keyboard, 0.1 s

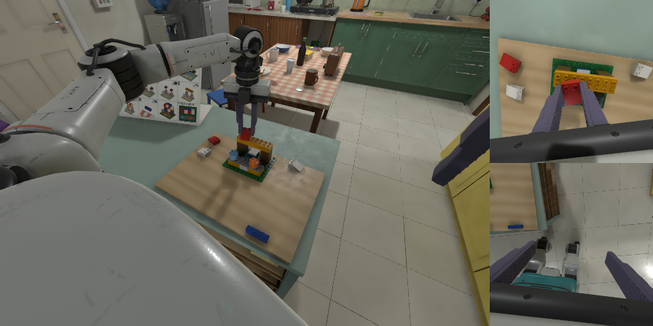R 256 142 84, 0 100 0, 75 0 -66, 128. L 7 382 532, 0 100 0, 97 0 -24, 31. Base. Head 41 45. Camera 512, 0 71 70, 100 0 0

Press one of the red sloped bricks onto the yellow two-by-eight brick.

L> a4 f2 w4 e4 x11
